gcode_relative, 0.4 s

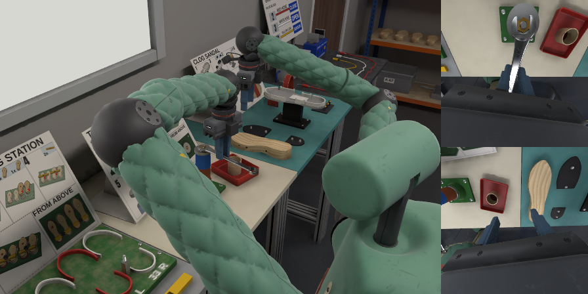R 497 -625 1077, 0 0 -100, 0 -100 0, 66. L 492 -361 1029, 0 0 -100, -41 -91 0, 17. Camera 144 668 1681, 28 -82 -50, -94 -33 1

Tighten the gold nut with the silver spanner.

T1 G91 G1 X0.1 Y0.1 Z0.0
T2 G91 G1 X10.9 Y17.4 Z0.0 A0.0 B0.1 C-15.1 S9.2
